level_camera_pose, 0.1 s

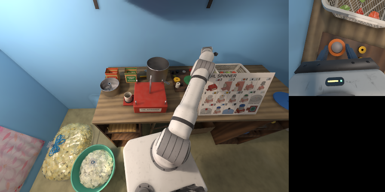R 558 638 785, 37 92 15, 37 0 -93, 56. Base. Camera 689, 0 80 60, 100 0 0
R640659446537592515537500407056 B500500500

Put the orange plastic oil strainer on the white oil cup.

R638647445537592514535500406054
